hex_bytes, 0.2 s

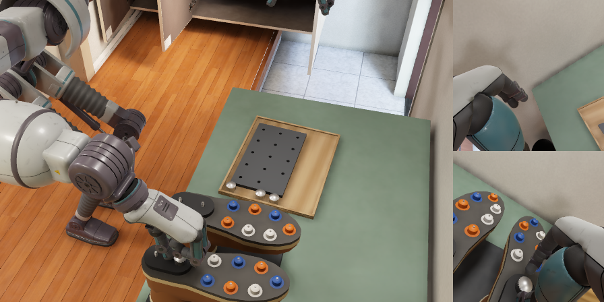R -85 855 616, 1 100 0, 95 -1 -33, 17, tips 21 32 153, 23 84 155, 8 55 93. L 187 707 1303, 0 100 0, -97 0 26, 119, tips 22 14 152, 30 -130 154, 6 -130 154. Base. Camera 1052, 0 69 73, 100 0 0

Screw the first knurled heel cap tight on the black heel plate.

7FB7FE8058027ED7F7DC0800800800800800800800800800800800800800800800000800800800800800800800800800800800800
